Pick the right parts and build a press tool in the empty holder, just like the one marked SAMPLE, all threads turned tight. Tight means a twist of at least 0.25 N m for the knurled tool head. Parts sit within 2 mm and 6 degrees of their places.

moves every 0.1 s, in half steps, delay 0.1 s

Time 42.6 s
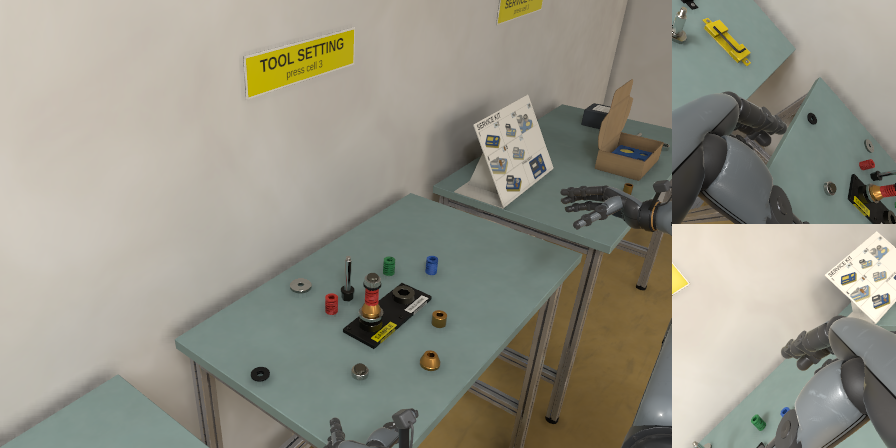C530 R628655538407535511511496599096t517487622i529606624m506607625r482607621e716706468 L514676409526530592590458488096t517513622i529394624m506393625r482393621e573704308

hold
R500496500 L500496500
R500490500e500490500 L500488500e500490500
R500478500e499478498 L500478500e503478500
R500468500e500468497 L500468500e503466500
R500460500e500460500 L500460500e500460500
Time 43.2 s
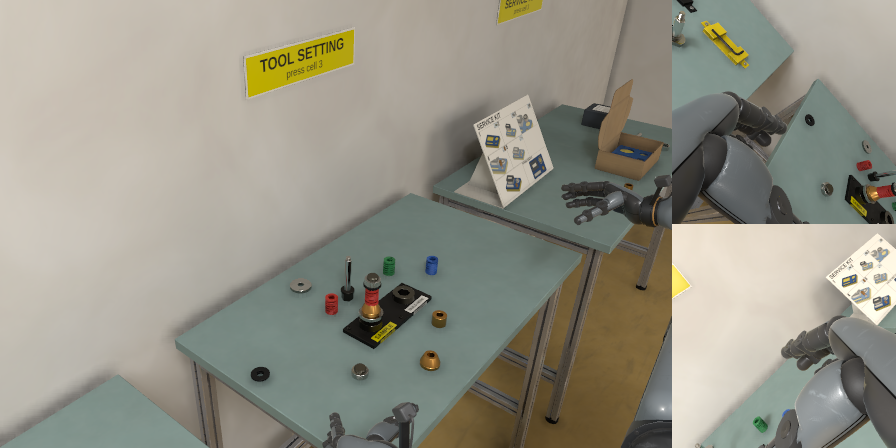C530 R628650538407535511511496599096t517487622i529606624m506607625r482607621e716702469 L514672409526530592590458488096t517513622i529394624m506393625r482393621e573699308

R500452500e502454506 L500452500e497456500
R500446500e503452510 L500446500e493452500
R500452500e501456504 L500452500e497456500
R500454500e501456502 L500456500e499456498
R500460500e500458497 L500460500e502458499
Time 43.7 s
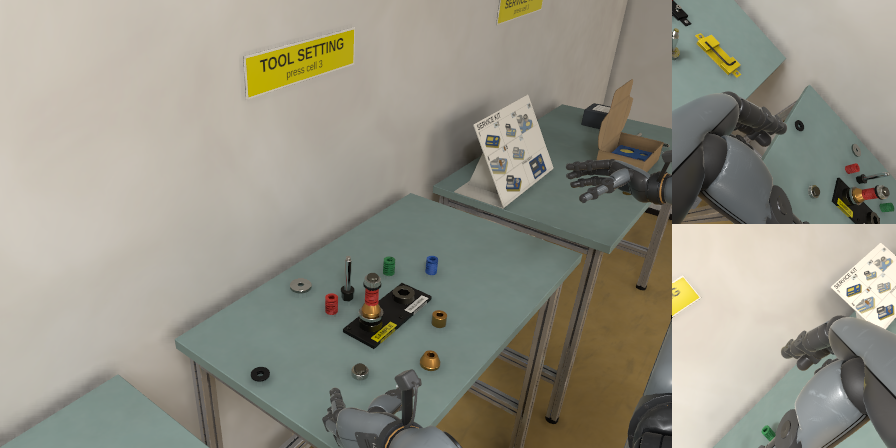C530 R628637538407535511511496599096t517487622i529606624m506607625r482607621e716689470 L514658409526530592590458488096t517513622i529394624m506393625r482393621e572687308

R500460500e500460497 L500460500e503460500
R500458500e499460498 L500458500e500460500
R500456500e500458500 L500456500e500458500
R500456500e500458500 L500456500e500456500
R500458500e500458500 L500458500e500456500
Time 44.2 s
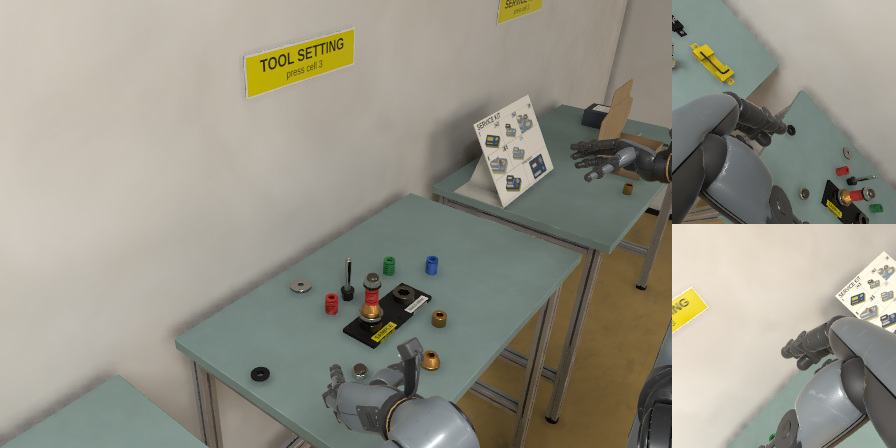C530 R628626538407535511511496599096t517487622i529606624m506607625r482607621e716678470 L514647409526530592590458488096t517513622i529394624m506393625r482393621e572675308

R500458500e500458500 L500458500e500458500
R500458500e502458499 L500458500e500458500
R500460500e500458497 L500460500e503460500
R500460500e500460497 L500460500e502460499
R502460499e500460500 L502460499e500460500
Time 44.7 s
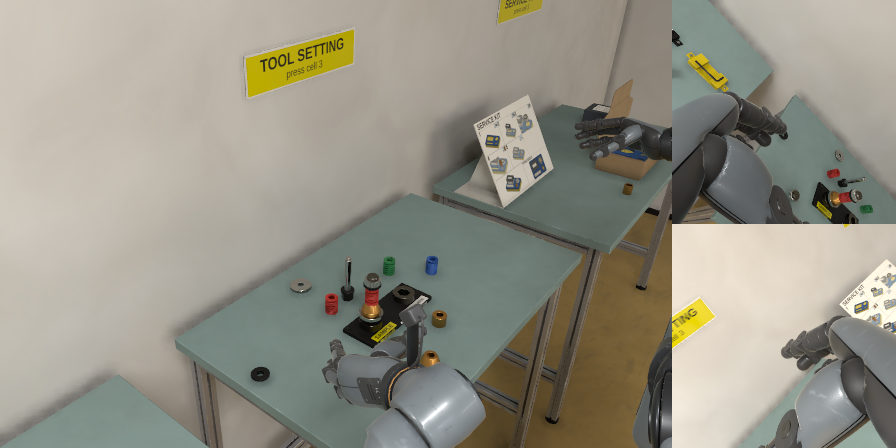C530 R628614538407535511511496599096t517487622i529606624m506607625r482607621e716666470 L514635409526530592590458488096t517513622i529394624m506393625r482393621e572664308

R500460500e500462500 L500460500e500462500
R500460500e499460498 L500460500e500460500
R500462500e499460496 L500462500e503460500
R500468500e499464491 L500468500e507462500
R500478500e497474490 L500478500e507472500
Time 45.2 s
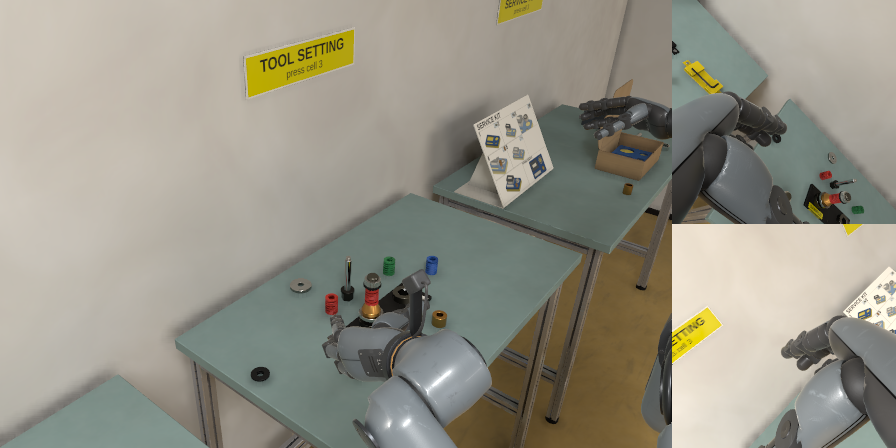C530 R628604538407535511511496599096t517487622i529606624m506607625r482607621e716655469 L514625409526530592590458488096t517513622i529394624m506393625r482393621e573653308

R500488500e498488494 L500488500e504486499
hold
hold
hold
hold
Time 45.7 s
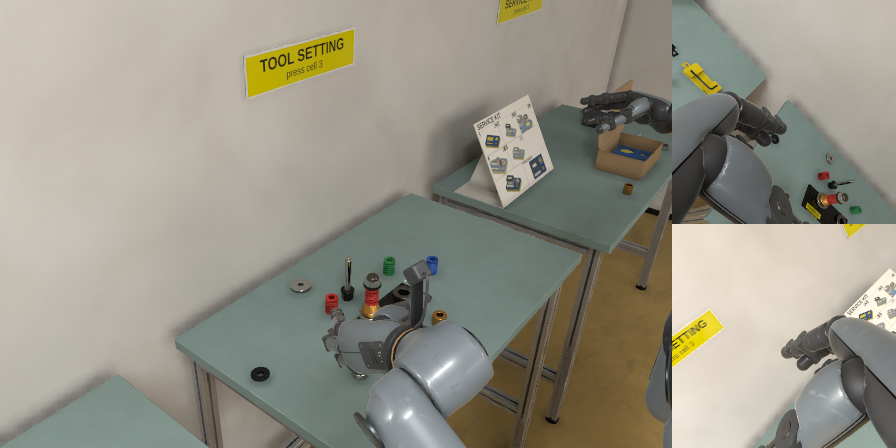C530 R628603538407535511511496599096t517487622i529606624m506607625r482607621e716654468 L514624409526530592590458488096t517513622i529394624m506393625r482393621e573651308

hold
B504500504
B515500513
B529501526
L489504505 B542501539
R480504509 B551502547
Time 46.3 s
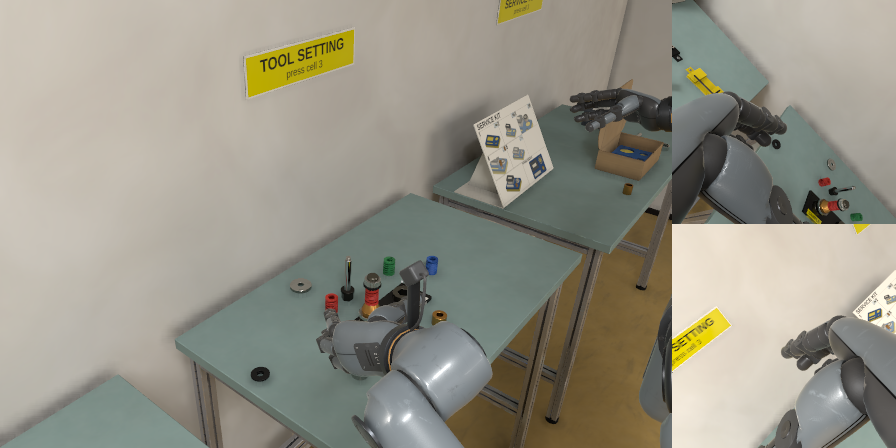C530 R615602541406534507505495600096t517487622i529606624m506607625r482607621e701654479 L508623406521529593591458493096t517513622i529394624m506393625r482393621e570651310

B558503552
L495502499 B560503554
B557503550
B551502544
R507498495 B542502536
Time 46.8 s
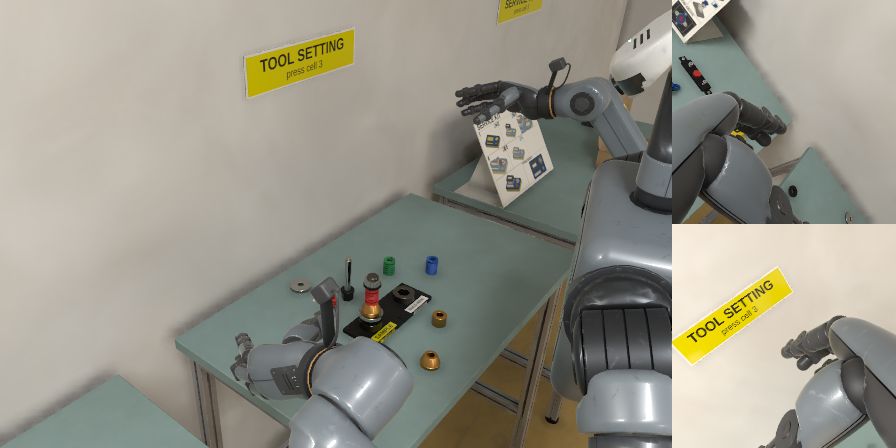C530 R558603549407535488486496599096t517487622i529606623m506607625r482607621e658654505 L480624396503530595590458511096t517513622i529394623m506393625r482393621e562651313

R507498497 B530501525
L508496499 B516501512
R515496499 L511496501
hold
hold
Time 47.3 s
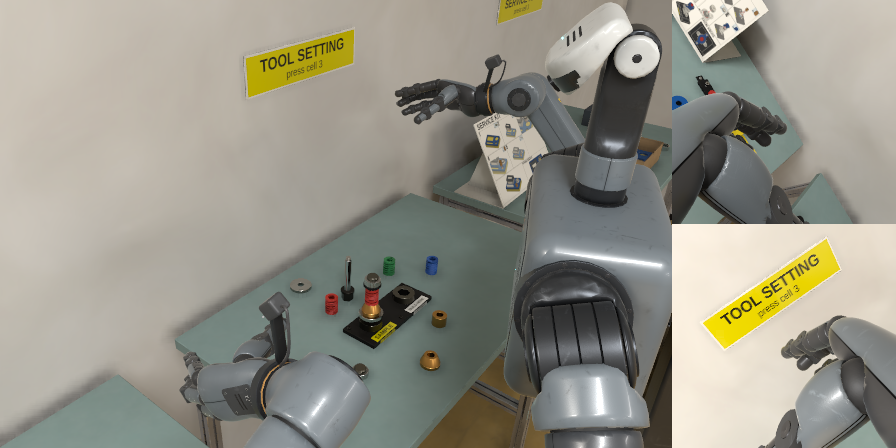C530 R540603550408535482480496598096t517487622i529606623m506607625r482607621e646654510 L471624392497530595589457516096t517513622i529394623m506393625r482393621e559651314

hold
hold
L494502500
R499500498
hold
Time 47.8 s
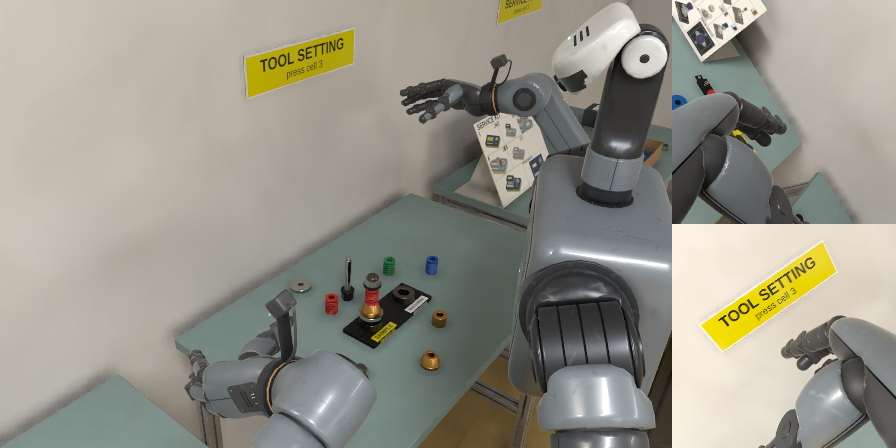C530 R540603550408535483480496598096t517487622i529606623m506607625r482607621e646654510 L471624392497530595589458516096t517513622i529394623m506393625r482393621e559651314

hold
hold
E490502
E466508
E432516
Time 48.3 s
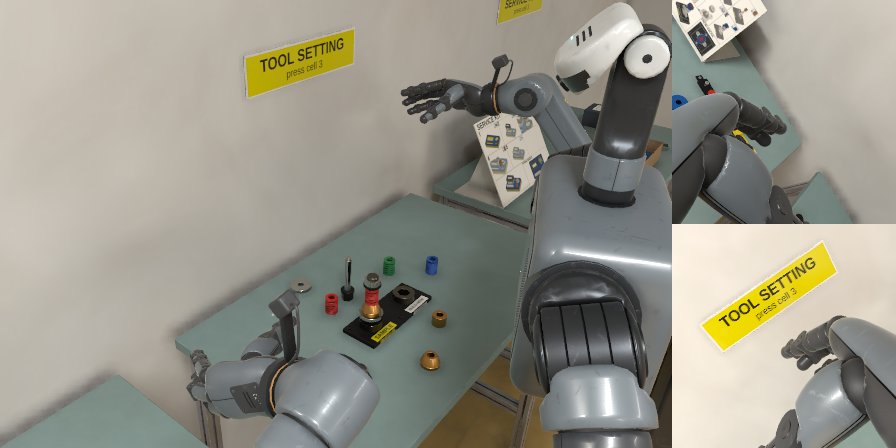C530 R541603549408535482480496598096t517487622i529606623m506607625r482607621e646654510 L472624392497530595589458516096t517513622i529394623m506393625r482393621e559651314

E401524
E381528
E379529
E394525
E425518
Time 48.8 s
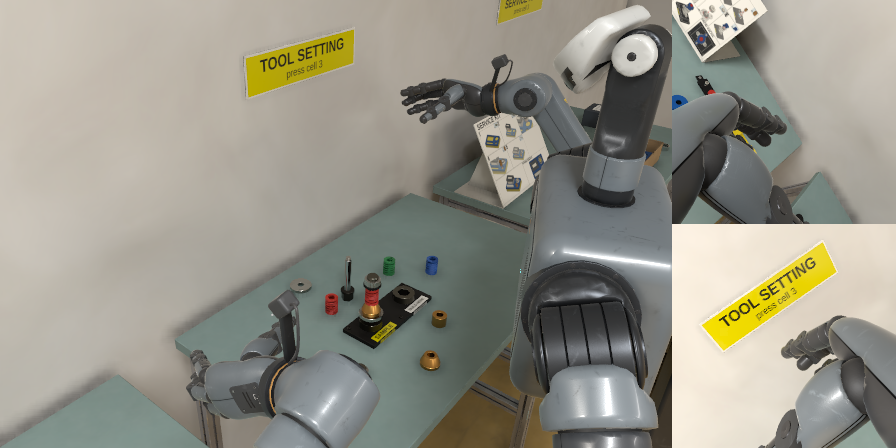C530 R541603549408535482480496598096t517487622i529606623m506607625r482607621e646654510 L472624392497530595589458516096t517513622i529394623m506393625r482393621e559651314

hold
hold
hold
hold
hold
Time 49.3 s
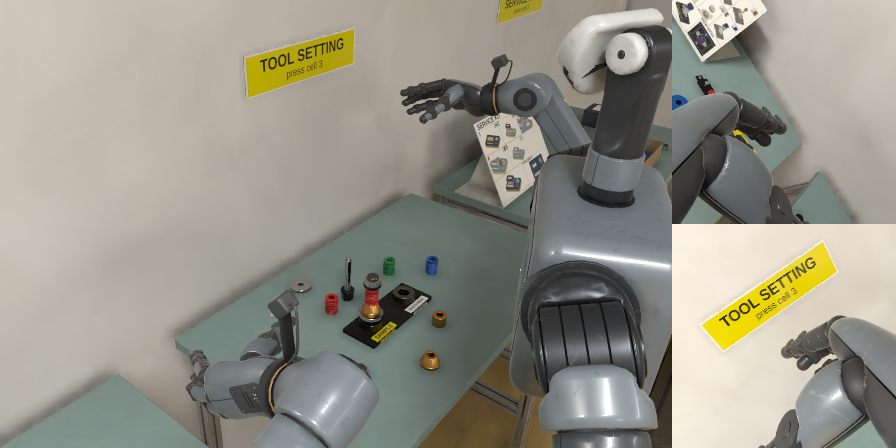C530 R541603549408535482480496598096t517487622i529606623m506607625r482607621e646654510 L472624392497530595589458516096t517513622i529394623m506393625r482393621e559651314

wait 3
Rr501492501
Rr503463497
Rr505438472
Rr504445451
Rr502471455
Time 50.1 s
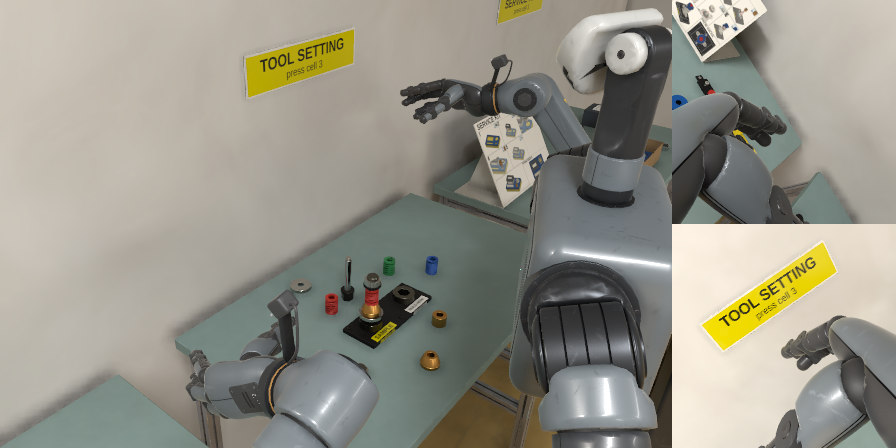C530 R541603549408535482480496598096t517487622i529606623m506607625r487546596e646654510 L472624392497530595589458516096t517513622i529394623m506393625r482393621e559651314

Rr500493474
hold
Rr500500494
R494508503502500496500t500505502i499495501m500494500
R483520511503498490500t500511502i499489501m500489500
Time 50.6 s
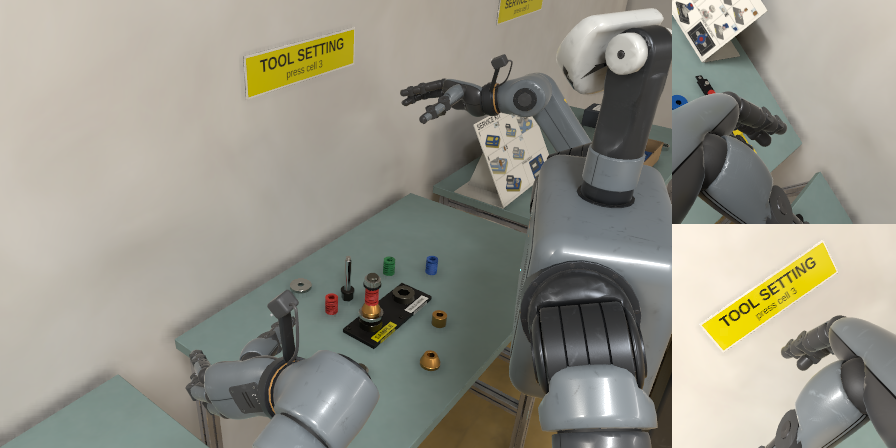C530 R541603550408536483480495598096t517488622i529605624m506606625r487540568e646654510 L472624392497530595589458516096t517513622i529394623m506393625r482393621e559651314

R472538519505496482500t500511502i499489501m500488500
R463556523509494475500t500510500i499488500m500488500
R459570526510494469500t500510500i499488500m500488500
R459580526511494465500t500509500i499489500m500488500
R460586524512494464500t500512500i499489500m500488500
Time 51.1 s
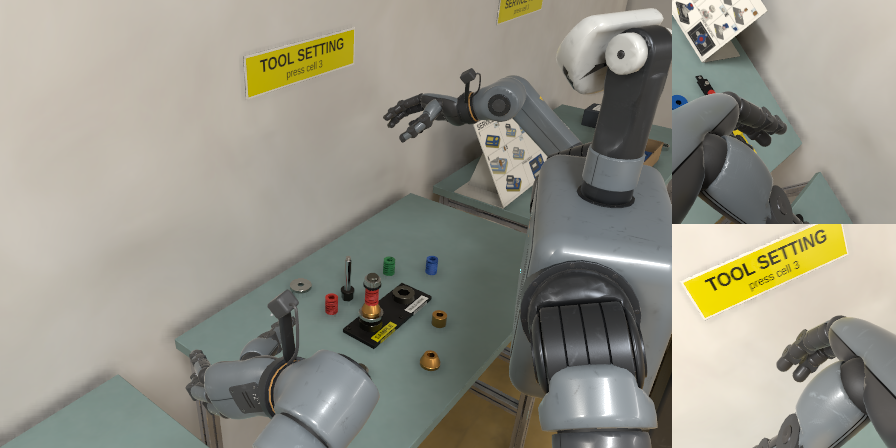C530 R531620556421558482473494596064t517505624i527585625m506586625r487540567e646647519 L472624392497530595589458516096t517513622i529394623m506393625r482393621e559651314

R461588523512492464500t500511500i499489500m500488500
R464590522512492464500t500510500i499488500m500488500
R465590520512494464500t500509500i500495500m500495500
R467592519512494464500t500509500i500495500m500495500
R468592517512494464500t500505499i500496499m500496499r500500499e466470543
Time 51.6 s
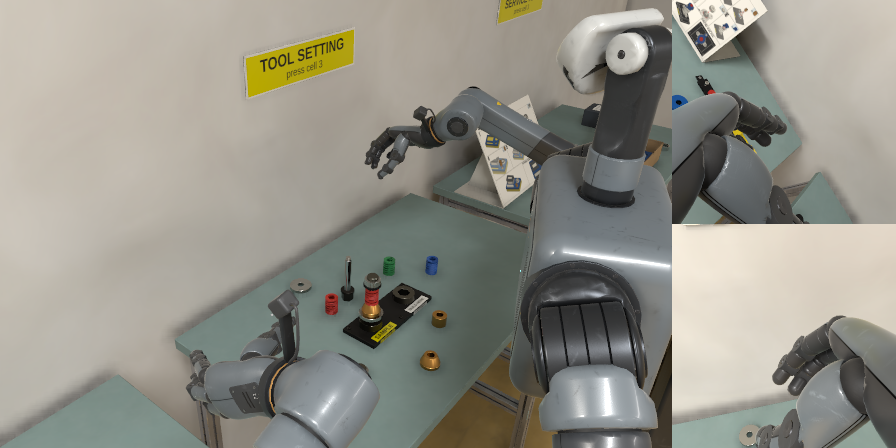C530 R522646562446583485464493593036t517520624i526572625m506573625r487540567e641636530 L472624392497530595589458516096t517513622i529394623m506393625r482393621e559651314

R469592516512492464500t500500499i500498500m500498500
R470594514511492465500t500501500i500499500m500499500
R474596511511494465500t500510498i500496499m500496499r500500499
R477596510512494464500t500501500i500501500m500499500r500500501e443484536
R482590509511494465500t500502500i500499500m500499500e440498527
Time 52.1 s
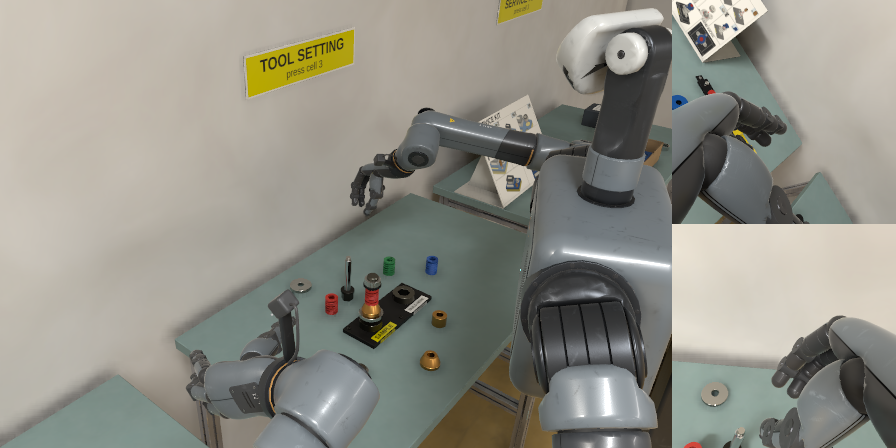C530 R515673566478597493456497590024t517527622i525568624m506568624r487540566e627629541 L472624392497530595589458516096t517513622i529394623m506393625r482393621e559651314

R486582506510494472500t500497501i500502501m500502501e448508518
R490568502508494477500i500501500e459514510
R494550499505496482500
R496532498504498488500t500499500
R498518499504498493500
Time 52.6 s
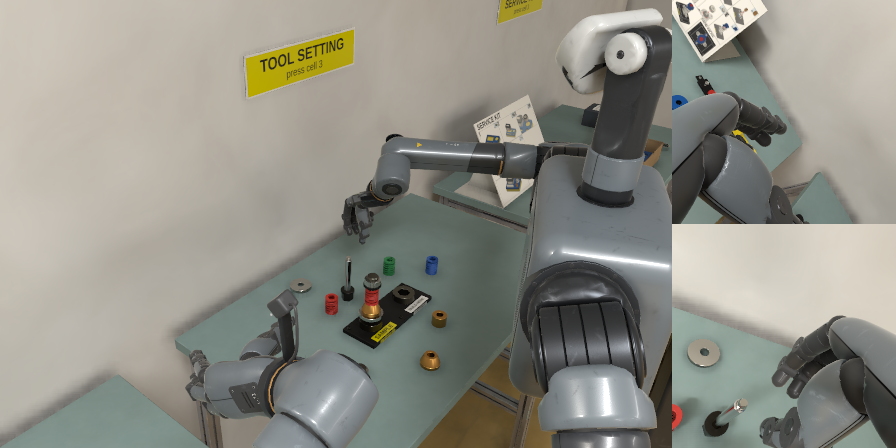C530 R513690567499600499452500588029t517524623i526570624m506570625r487540567e616632544 L472624392497530595589458516096t517513622i529394623m506393625r482393621e559651314

R501508498
hold
R500500500
hold
hold
R488524501
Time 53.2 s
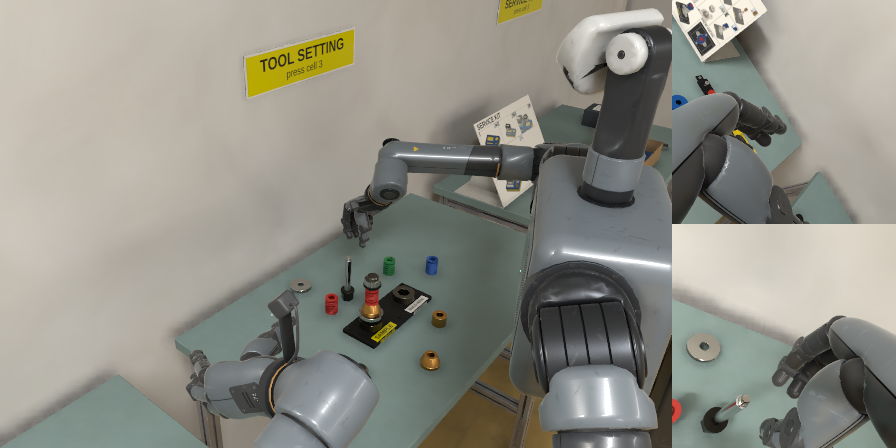C530 R513691567500600500451500587030t517523623i526570624m506570625r487540567e615632544 L472624392497530595589458516096t517513622i529394623m506393625r482393621e559651314

R478548502
R476556503
R480554503e479534489
R487546502e486530488
R493534501
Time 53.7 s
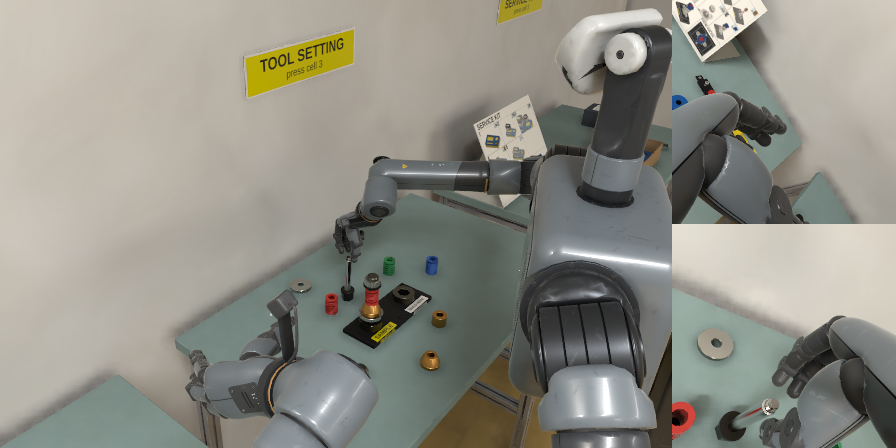C530 R508704568500600500452500587030t517523623i526570624m506570625r487540567e609641542 L472624392497530595589458516096t517513622i529394623m506393625r482393621e559651314

R496524500
R499518497
R500512500
R500508500
hold
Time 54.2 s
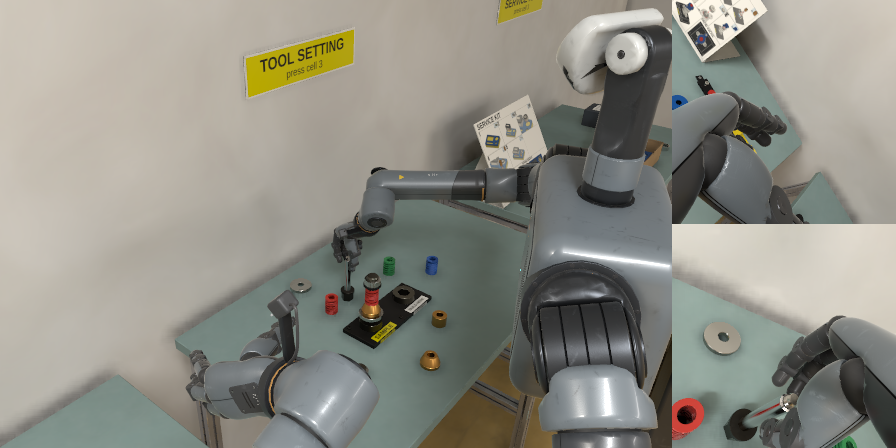C530 R508709568500600500452500588030t517523623i526570624m506570625r487540567e608643541 L472624392497530595589458516096t517513622i529394623m506393625r482393621e559651314

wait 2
R502500501t500505500i500496500m500495500
R503500504
Ri500496500m500494500
Rt500504500i500496500m500494500
Rt500503500i500496500m500494500
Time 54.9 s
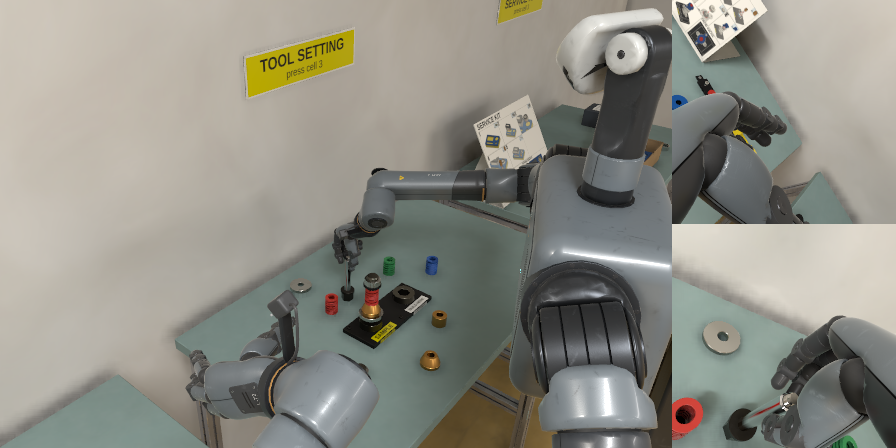C530 R508709568500600500452500587021t517528623i525566624m506564625r487540567e608643541 L472624392497530595589458516096t517513622i529394623m506393625r482393621e559651314

Rt500503500i500496500m500494500
Rt500504500i500496500m500494500
Rt500504500i500496500m500494499
Rt500502500i500495500m500499499
Rt500499500i500495500
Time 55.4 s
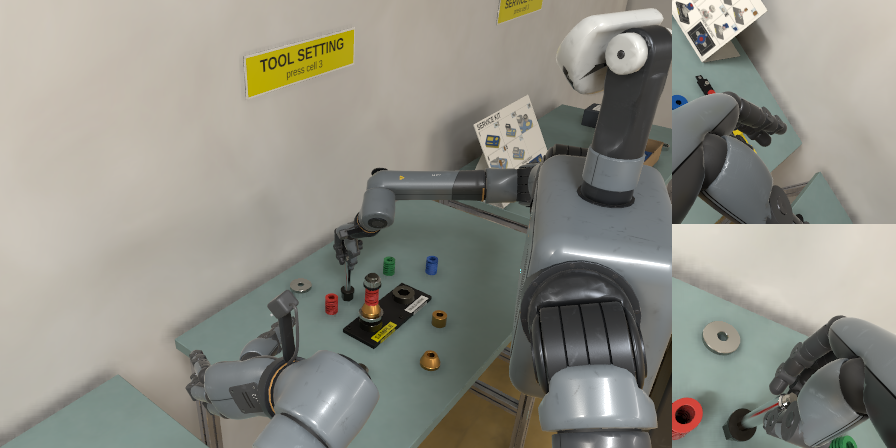C530 R508709568500600500452500588010t517532624i525560625m506557625r487540567e608642541 L472624392497530595589458516096t517513622i529394623m506393625r482393621e559651314

Ri500495500
Rt500506498i500498499m500496498r500500499
Rt501518495i500495498m500492497r500500497
Rt502523493i499493497m500490496
Ri499492497r500500497
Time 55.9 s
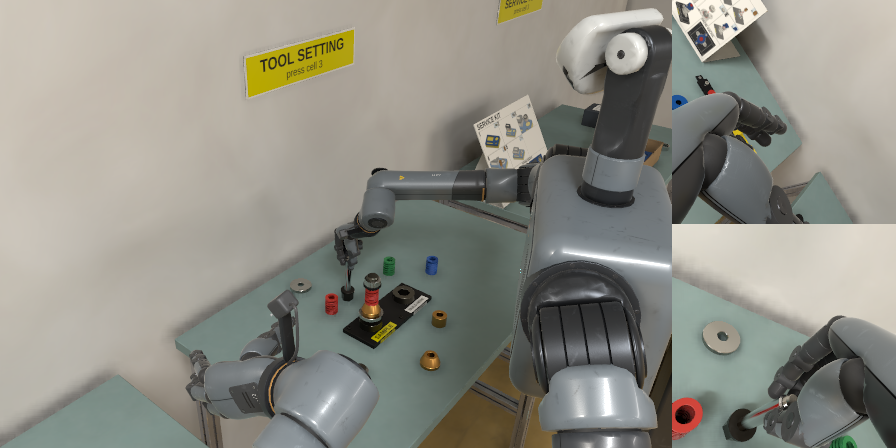C530 R508709568500600500452500587007t517533623i524557624m506557625r487540565e608643541 L472624392497530595589458516096t517513622i529394623m506393625r482393621e559651314

Rt502519493i499491496m500489495r500500497
R500498500r500500497
R503490499497500501500m500488495r500500497
R507480499495498502500r500500497
R519466503492498503500t503521492i499490496m500487494
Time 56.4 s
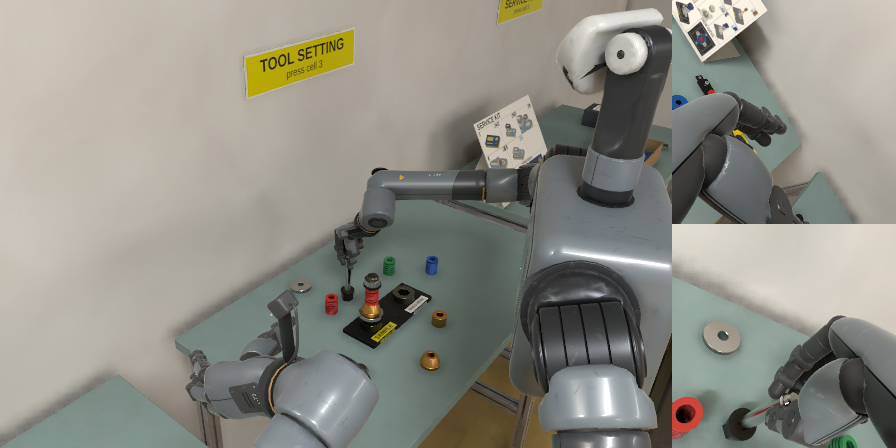C530 R508708568500600499451501587006t517535623i524557624m506557625r487540561e610641542 L472624392497530595589458516096t517513622i529394623m506393625r482393621e559651314

R535458502490500502500t503524491i499489496m500486493r500501497
R557454503486498504500t503526489i499488495m500485492e560460502
R577460504484498505500e578456493
R588470505481498506500r500501499
R590478504481496506500
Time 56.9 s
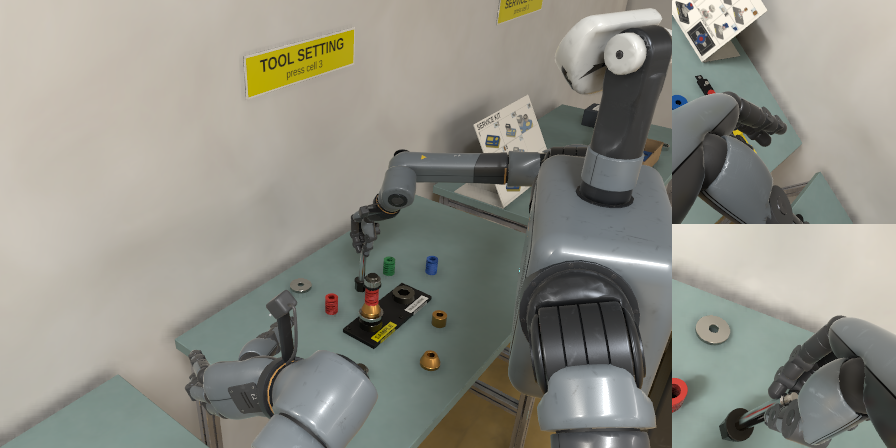C530 R522698568496599487450509586005t517535623i524556624m506557625r487541557e627630541 L472624392497530595589458516096t517513622i529394623m506393625r482393621e559651314

R592488505481496506500e579468469
R592496505481498506500e575484460
R583500505482498504500e562494460
R572502504485498503500
R554506504487498502500
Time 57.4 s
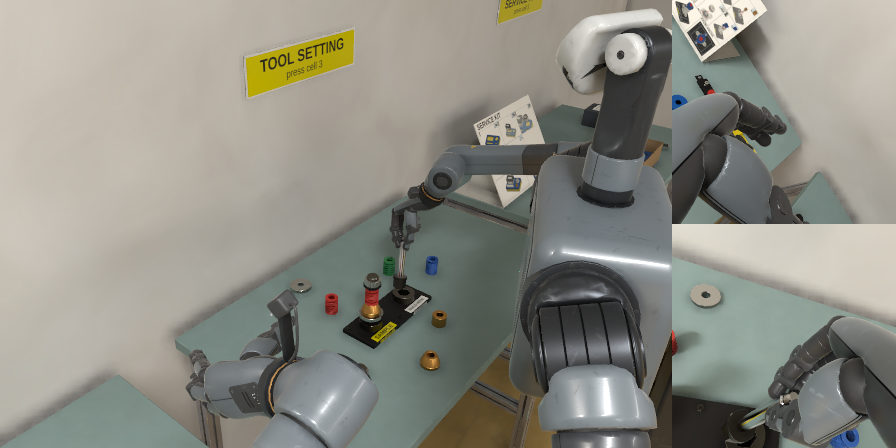C530 R546696569492595471446521582005t517535623i524556624m506557625r487542557e645625532 L472624392497530595589458516096t517513622i529394623m506393625r482393621e559651314

R538506502
R522504500496500500500
R512502499496500500500
hold
hold
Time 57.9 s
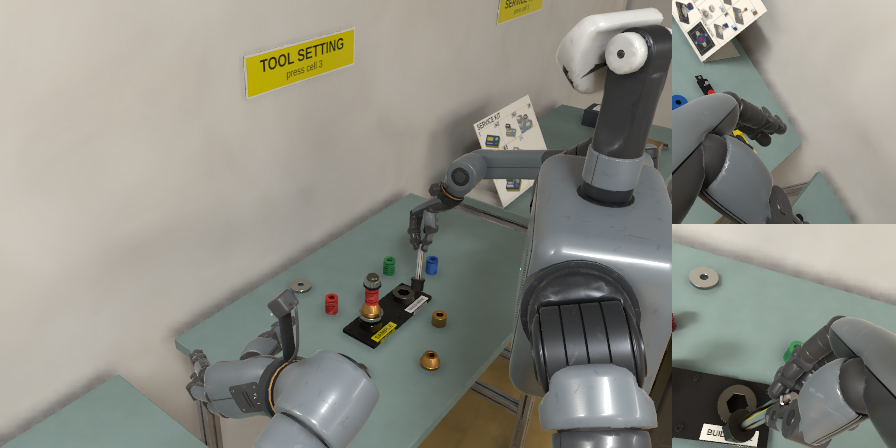C530 R553698570491593465446525580005t517535623i524556624m506557625r487542557e649626529 L472624392497530595589458516096t517513622i529394623m506393625r482393621e559651314

R501498498
hold
hold
hold
R482502504501500498500
R464506508502500496500
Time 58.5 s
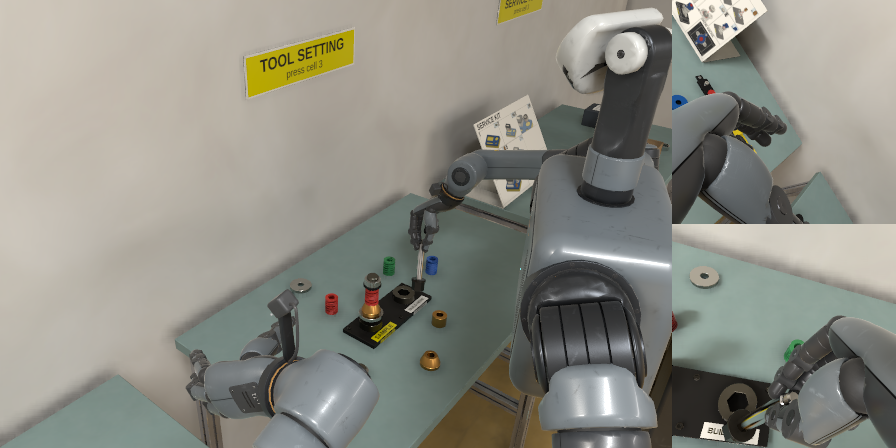C530 R553698570492593465446525580005t517535623i524556624m506557625r487542557e647626530 L472624392497530595589458516096t517513622i529394623m506393625r482393621e559651314

R456508511503500495500m500484491r500501499
R460510511504498493500
R477508510
R494506511
R503506508
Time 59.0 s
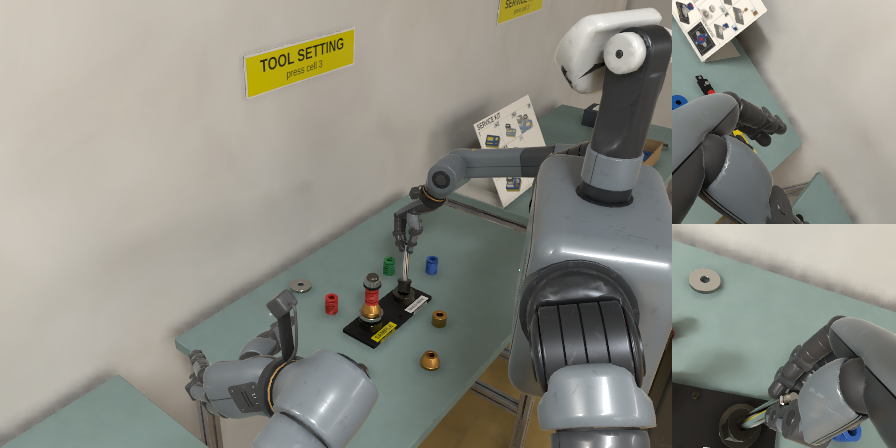C530 R544701572496594467446526580005t517535623i524556624m506557625r486543556e639627536 L472624392497530595589458516096t517513622i529394623m506393625r482393621e559651314

R503506506
R503506508
R500502509
R501500507503500499500
R501500503507500499500
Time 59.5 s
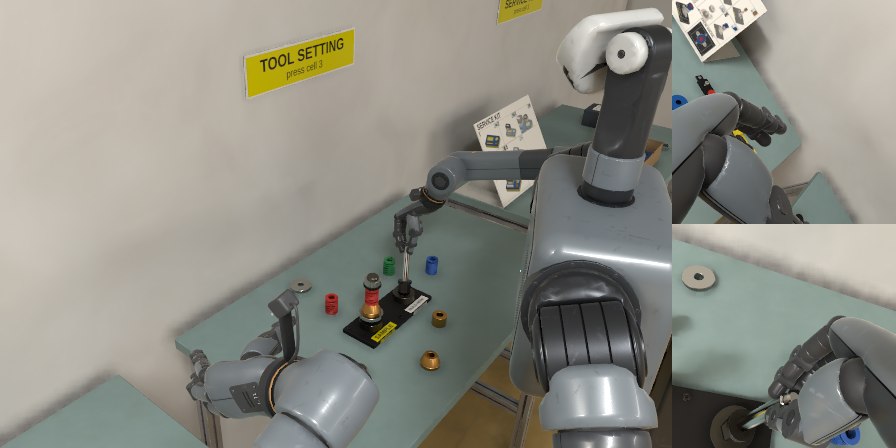C530 R545703575496595468446525580005t517535623i524556624m506557625r486543556e639628536 L472624392497530595589458516096t517513622i529394623m506393625r482393621e559651314

R501498489517500498500
R499496477530500495500e510484498
R494498468535500494500e508490497
R493500462535500494500e505494498
R493502462534500495500
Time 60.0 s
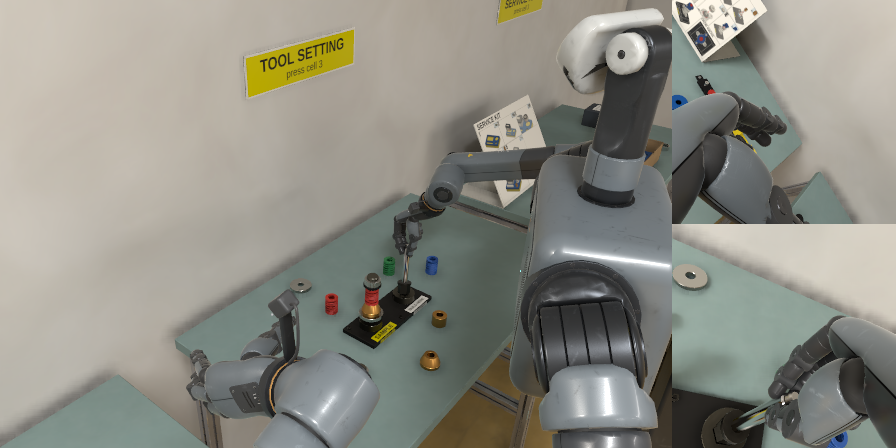C530 R544703570499599490447508584005t517535623i524556624m506557625r486543556e641625535 L472624392497530595589458516096t517513622i529394623m506393625r482393621e559651314

R494504465531500496500
R495502479520500497500
hold
R498498499
hold
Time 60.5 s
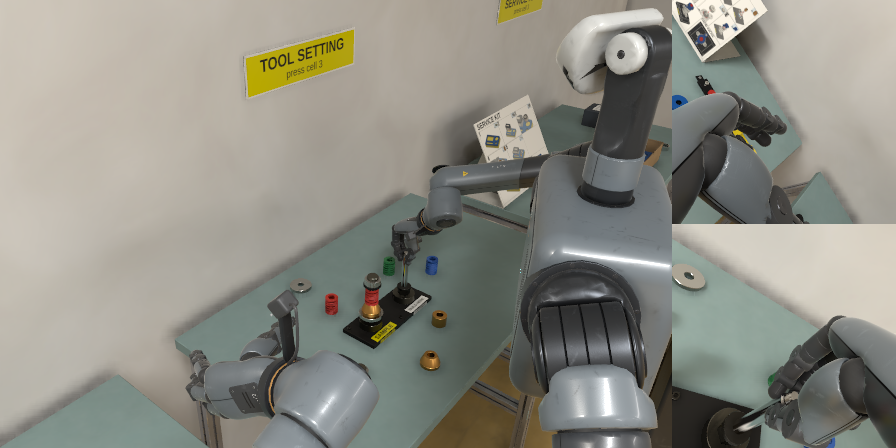C530 R543704565502600508447494584005t517535623i524556624m506557625r486543556e640627535 L472624392497530595589458516096t517513622i529394623m506393625r482393621e559651314

hold
R500502500
R501506498
R501508498
R500506500
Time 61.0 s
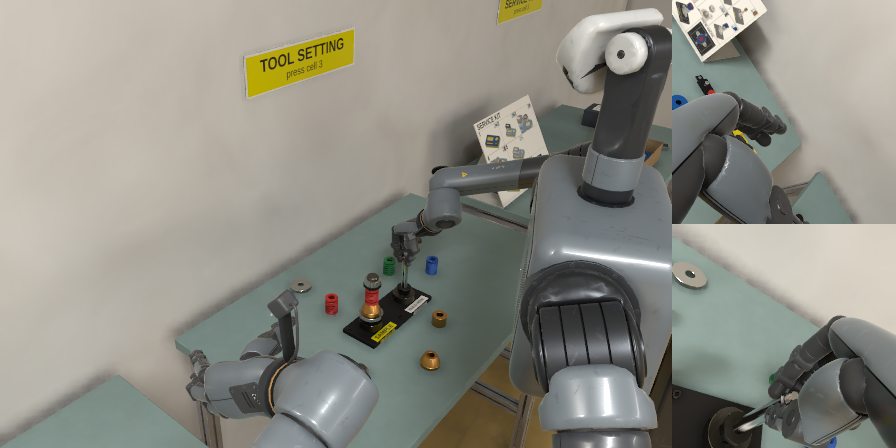C530 R543705565502600507447495584005t517535623i524556624m506557625r486543556e640628535 L472624392497530595589458516096t517513622i529394623m506393625r482393621e559651314

R500504500t502525490m500483491
R500502500
hold
R500502500
hold
hold
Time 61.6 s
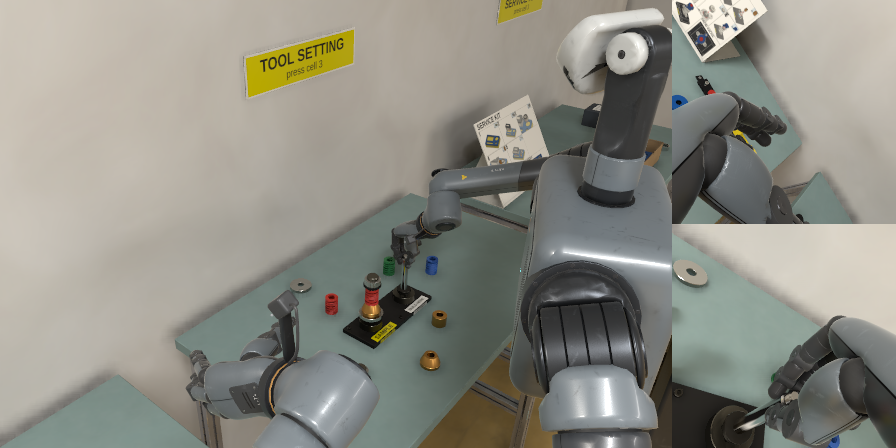C530 R543706565502600508447495584006t517535623i524556624m506557625r486543556e640628535 L472624392497530595589458516096t517513622i529394623m506393625r482393621e559651314

Rt501519493i499491497m500487493
Rt500507498i500497499m500495498
R500500500t500499500i500501500m500501500
R500498500t500499500i500501500m500501500
R499492502t500499500i500502500m500502500
R499482502t500498500i500502500m500502500
R500464500t500495500i501506500m500507499r500499502
R498450499t500489499i501511500m500512499r500499505
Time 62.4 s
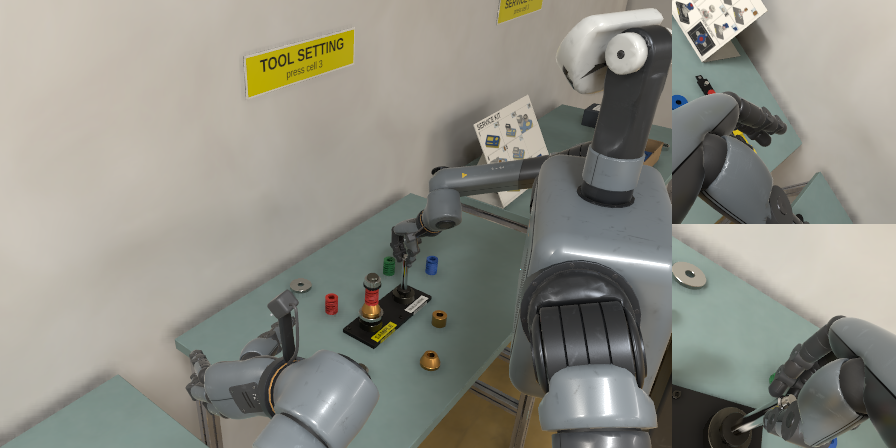C530 R543704565502600507447495584012t517531624i525559624m506561626r486543556e641626535 L472624392497530595589458516096t517513622i529394623m506393625r482393621e559651314

R482442504500504500500t500485499i502516500m500515499r500497506
R463442510497510501500t500483500i502518500m500517500r500498507e472496519
R434454518497512501500t500483500i502519500m500517500r500499505e444516529
R413472524497512501500r500500504e420526537
R405490527497512501500t500493500m500507500e406536532
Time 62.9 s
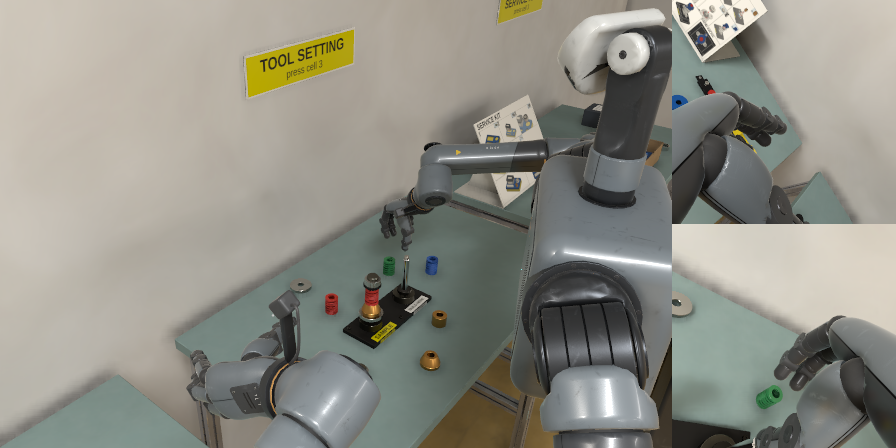C530 R533690567501600506453495588057t517510623i527584624m506584625r487540565e630626541 L472624392497530595589458516096t517513622i529394623m506393625r482393621e559651314

R405502527497514501500e403548521
R406512525499514502500e401554512
R407522521499512502500e400554502
R408534520499512502500e401546495
R410544521498512504500e402522498
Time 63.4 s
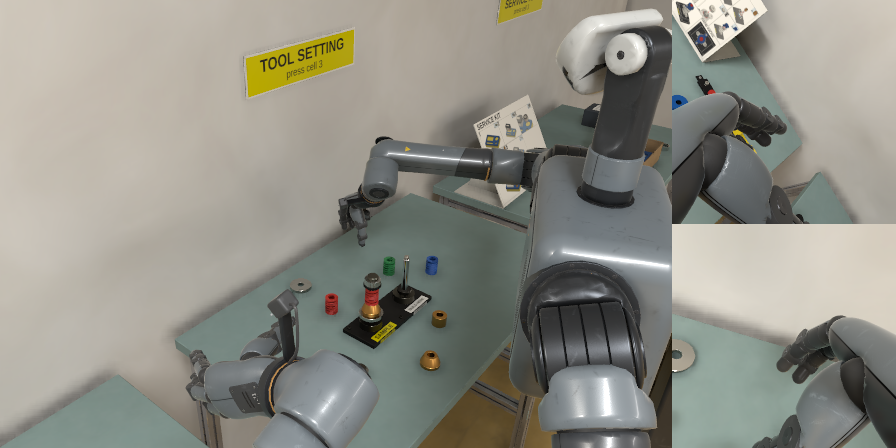C530 R507693574502600503464498593066t517505623i527588624m506588625r487540566e602639544 L472624392497530595589458516096t517513622i529394623m506393625r482393621e559651314

R417554520498512504500e405502500
R426562520499512502500e405494495
R437572517499512502500e409494488
R448580513500512504500e414498482
R463580510500512504500e428502478
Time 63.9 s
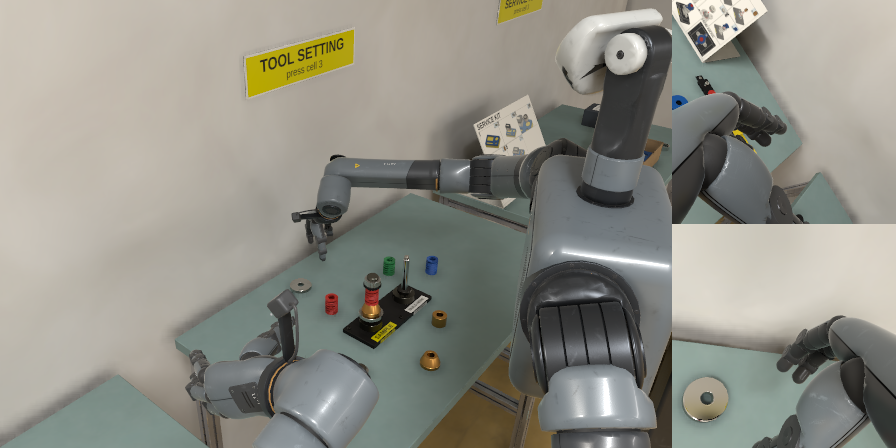C530 R486709579502600501476500597066t517505623i527588624m506588625r487540566e576639541 L472624392497530595589458516096t517513622i529394623m506393625r482393621e559651314

R478574507499510502500e441504476
R489558503499506502500e456502481
R497544501501504503500e473500488
R500528500501504503500e484500492
R501514498e491500495
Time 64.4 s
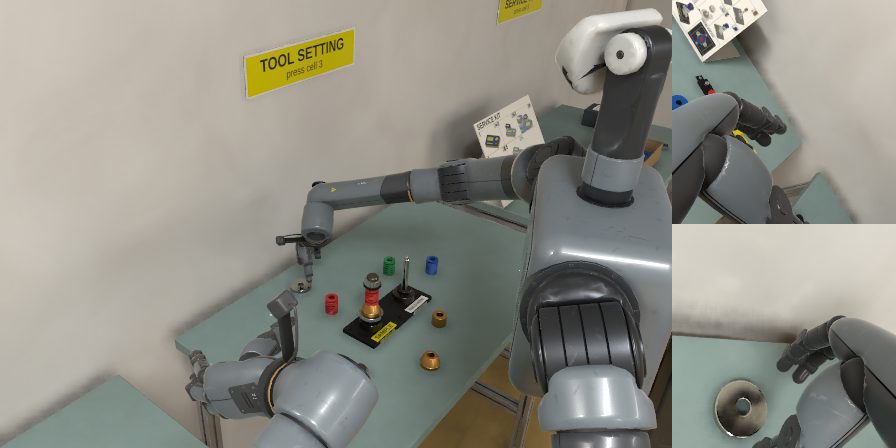C530 R482725581500600500483500598066t517505623i527588624m506588625r487540566e565639536 L472624392497530595589458516096t517513622i529394623m506393625r482393621e559651314

R503506499e496498500
hold
hold
hold
R485510499
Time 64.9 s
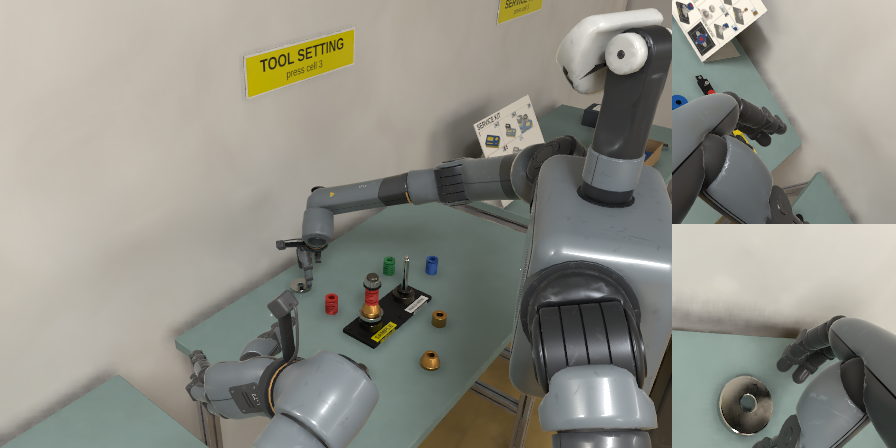C530 R482726581500600500483500599066t517505623i527588624m506588625r487540566e564638536 L472624392497530595589458516096t517513622i529394623m506393625r482393621e559651314

R471520499
R475526496
R488528498e464502474
R498524499
R500516500
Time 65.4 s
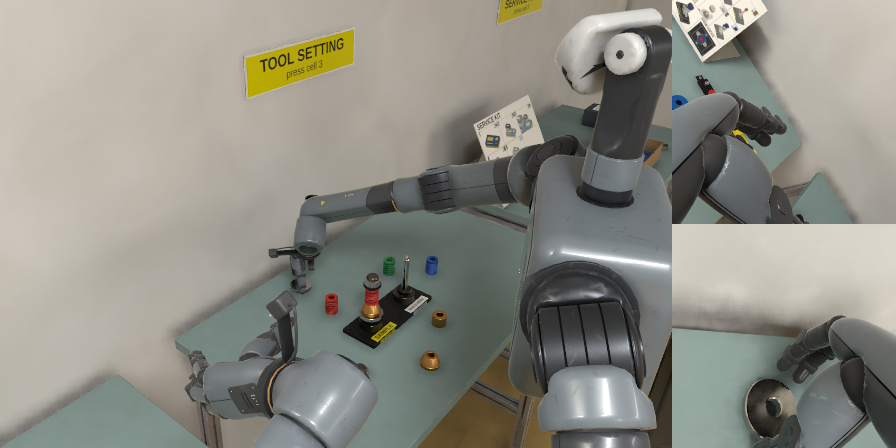C530 R477732580500600500483500599066t517505623i527588624m506588625r487540566e555640529 L472624392497530595589458516096t517513622i529394623m506393625r482393621e559651314

R503512499
R500508500
hold
hold
hold
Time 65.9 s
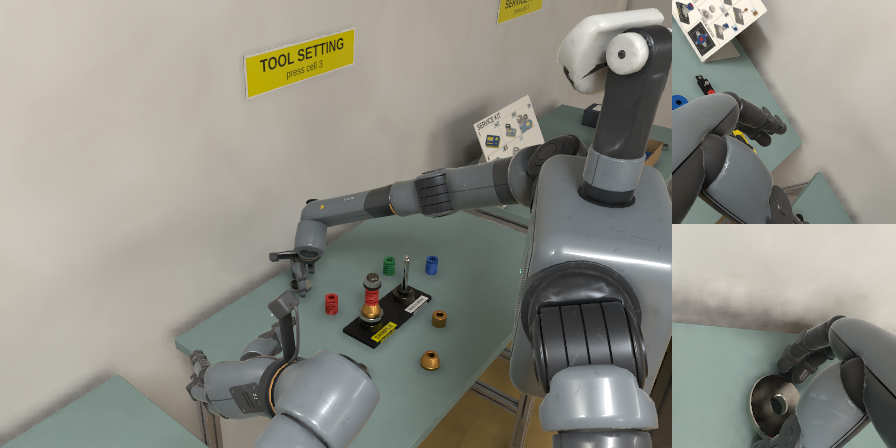C530 R477734580500600500483500599066t517505623i527588624m506588625r487540566e553640528 L472624392497530595589458516096t517513622i529394623m506393625r482393621e559651314

hold
R500500500t500504500i500496500m500497500
R500498500t500507500i499494500m500495500
Ri499494500
Rt500505500i499494500m500495500
Rt500505500i499495500m500495500
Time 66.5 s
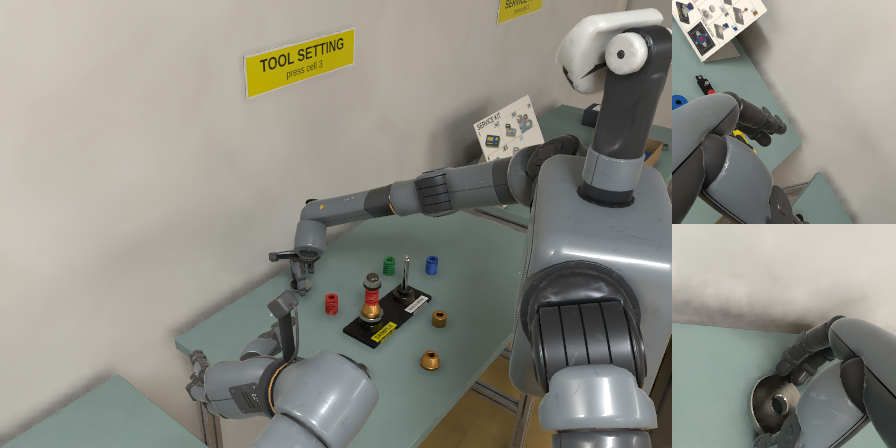C530 R477734580500600500483500599055t517511623i527582624m506584625r487540566e554640528 L472624392497530595589458516096t517513622i529394623m506393625r482393621e559651314

Ri500499500m500495500
R500498500t500501500m500499500
Rt501511499i500495500m500496499r500500499
R500498500t502522497i499489499m500490498r500500497
Rt502530494i499485498m500486496
Rt502526495i499487498m500488497r500500497
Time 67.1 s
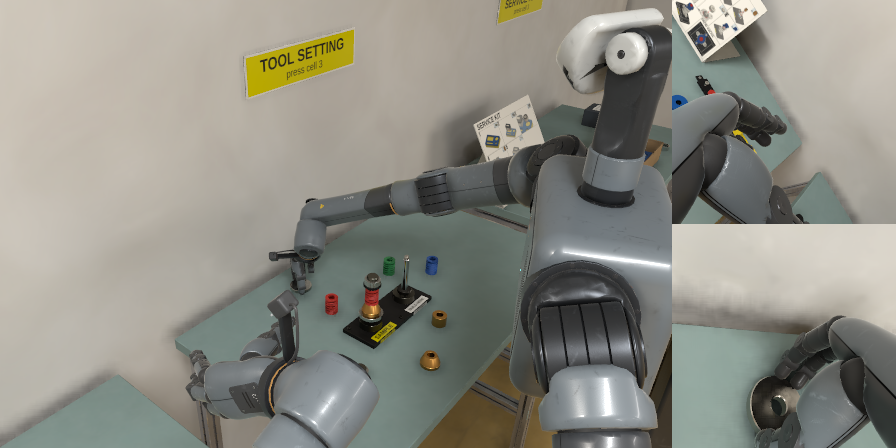C530 R477733580499600500483500599039t517521623i526575624m506577624r487540564e554640528 L472624392497530595589458516096t517513622i529394623m506393625r482393621e559651314

R502506501i499490499m500489498r500500497
Rt502520496i499490499
Rt502521495i499490498m500488497r500500497
Rt502523494i499490498m500488497
hold
Rt502525493i499489497m500487496r500501498
